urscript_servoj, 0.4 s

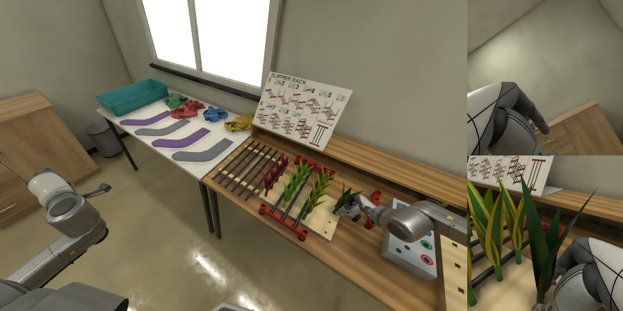R joints 33 71 -59 93 -123 19 -117, 592 -316 59, 9 48 -87, 98 -19 0, 9, tips 16 33 134, 17 68 135, 7 47 80, -11 44 71. L joints -29 50 1 130 -38 -89 98, 353 637 261, 34 64 -68, -15 -68 -72, 14, tips 15 -29 134, 17 -72 135, 7 -47 80, -11 -44 71. Torso joints 750. Base. Camera 134 18 714, 71 16 -69, 22 -98 0
servoj([0.5728, 1.2395, -1.0375, 1.6269, -2.1464, 0.3391, -2.0379]) # right
rq_move(234) # right
set_thumb([0.016, 0.033, 0.134]) # right
set_index([0.017, 0.068, 0.135]) # right
set_middle([0.007, 0.047, 0.080]) # right
set_ring([-0.011, 0.044, 0.071]) # right
servoj([-0.5094, 0.8682, 0.0226, 2.2659, -0.6702, -1.5490, 1.7031]) # left
rq_move(220) # left
set_thumb([0.015, -0.029, 0.134]) # left
set_index([0.017, -0.072, 0.135]) # left
set_middle([0.007, -0.047, 0.080]) # left
set_ring([-0.011, -0.044, 0.071]) # left
set_torso([0.750])
set_base([0.000, 0.000, 0.0000])

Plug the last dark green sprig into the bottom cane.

rq_move(251) # right
set_thumb([0.016, 0.038, 0.134]) # right
set_index([0.017, 0.062, 0.135]) # right
set_middle([0.007, 0.047, 0.079]) # right
set_ring([-0.011, 0.044, 0.072]) # right
set_ring([-0.011, -0.043, 0.070]) # left
set_base([0.000, 0.000, 0.0001])
